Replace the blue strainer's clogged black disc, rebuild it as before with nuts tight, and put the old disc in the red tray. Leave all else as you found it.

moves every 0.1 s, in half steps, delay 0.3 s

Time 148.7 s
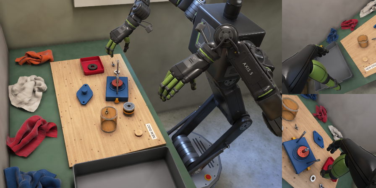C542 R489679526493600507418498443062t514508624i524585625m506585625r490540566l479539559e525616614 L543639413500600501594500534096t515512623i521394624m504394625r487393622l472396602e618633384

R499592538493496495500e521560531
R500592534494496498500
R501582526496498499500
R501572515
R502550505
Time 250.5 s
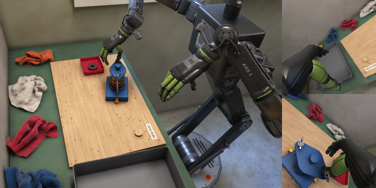C542 R481686513498600499408498460038t515520625i524572625m506572625r490540566l479539559e513624599 L543639412500600501594500534096t515512623i521394624m504394625r487393622l472396602e617634384

R531500532t498501499
R542500513t498499500e509496512
R543500492t498498500e497492490
R532498471t499497500e485490471
R517498459t500497500
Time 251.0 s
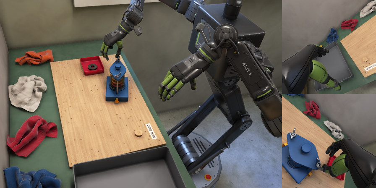C542 R484686522498600498408497461033t515524624i524572625m506572625r490540566l479539559e518626608 L543639413500600500594500534096t515512623i521394624m504394625r487393622l472396602e617634384

R494498457
R476500468t502499500
R464498487
R459498506t503501500
R469498527t502502500
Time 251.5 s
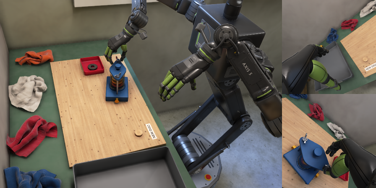C542 R487686514498600499408497460038t513520624i524572625m506572625r490540566l479539559e514624601 L543639413500600500594500534096t515512623i521394624m504394625r487393622l472396602e617634384

R483498541t501503500
R503498544
R520498539t497502500e520498533
R536500524
R545500506t496499501
